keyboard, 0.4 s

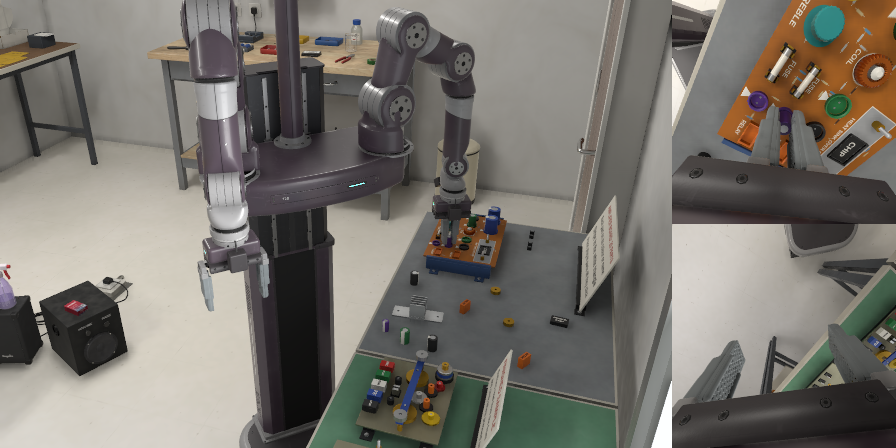R -197 693 1009, 0 100 0, 91 0 40, 94. L 296 877 1539, 0 100 1, 100 0 7, 14. Base. Camera 938, -1 47 88, 100 1 0

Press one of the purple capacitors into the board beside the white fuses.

L> f1 x13
